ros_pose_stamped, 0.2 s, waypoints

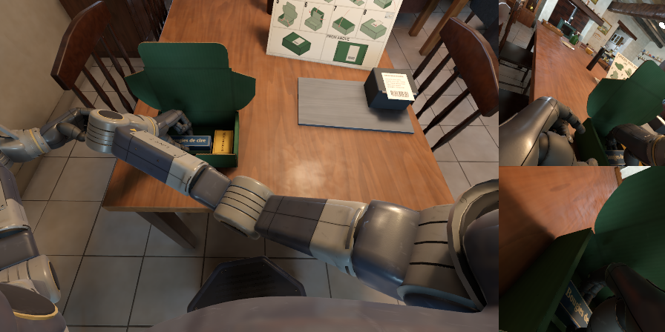R 511 106 801, -8 -50 -86, 99 -16 0, 33, tips 15 19 125, 24 68 125, 7 68 125, -11 43 56, -22 42 51. L 524 282 875, -15 -94 -31, -99 16 0, 24, tips 15 -20 124, 15 -73 125, 7 -44 74, -10 -40 66, -22 -39 60. Base. Head -9 60. Camera 98 -8 1338, 49 -8 -87, -16 -99 0
right_pose: {position: {x: 0.5112, y: 0.1062, z: 0.8010}, orientation: {x: 0.737, y: 0.624, z: -0.198, w: 0.170}}
right_gripper: {position: 0.0332}
right_thumb: {thumb_x: 0.0149, thumb_y: 0.0195, thumb_z: 0.1245}
right_index: {index_x: 0.0236, index_y: 0.0676, index_z: 0.1253}
right_middle: {middle_x: 0.0067, middle_y: 0.0678, middle_z: 0.1246}
right_ring: {ring_x: -0.0105, ring_y: 0.0426, ring_z: 0.0558}
right_little: {little_x: -0.0220, little_y: 0.0417, little_z: 0.0509}
left_pose: {position: {x: 0.5235, y: 0.2823, z: 0.8748}, orientation: {x: 0.524, y: -0.616, z: 0.381, w: 0.449}}
left_gripper: {position: 0.0235}
left_thumb: {thumb_x: 0.0147, thumb_y: -0.0199, thumb_z: 0.1242}
left_index: {index_x: 0.0154, index_y: -0.0731, index_z: 0.1251}
left_middle: {middle_x: 0.0066, middle_y: -0.0438, middle_z: 0.0740}
left_ring: {ring_x: -0.0096, ring_y: -0.0404, ring_z: 0.0660}
left_little: {little_x: -0.0215, little_y: -0.0392, little_z: 0.0597}
base: {forward: 0.0000, left: 0.0000, turn_left: 0.000}
head: {pan: -0.160, tilt: 1.052}

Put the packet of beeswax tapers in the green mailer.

right_pose: {position: {x: 0.5108, y: 0.1055, z: 0.8008}, orientation: {x: 0.740, y: 0.620, z: -0.199, w: 0.169}}
right_gripper: {position: 0.0324}
right_thumb: {thumb_x: 0.0154, thumb_y: 0.0189, thumb_z: 0.1245}
right_index: {index_x: 0.0235, index_y: 0.0687, index_z: 0.1258}
right_ring: {ring_x: -0.0106, ring_y: 0.0425, ring_z: 0.0558}
right_little: {little_x: -0.0215, little_y: 0.0417, little_z: 0.0509}
left_pose: {position: {x: 0.5238, y: 0.2825, z: 0.8747}, orientation: {x: 0.524, y: -0.616, z: 0.381, w: 0.448}}
left_thumb: {thumb_x: 0.0149, thumb_y: -0.0202, thumb_z: 0.1242}
left_index: {index_x: 0.0153, index_y: -0.0729, index_z: 0.1251}
left_middle: {middle_x: 0.0065, middle_y: -0.0438, middle_z: 0.0741}
left_little: {little_x: -0.0214, little_y: -0.0393, little_z: 0.0594}
base: {forward: 0.0000, left: 0.0001, turn_left: 0.000}
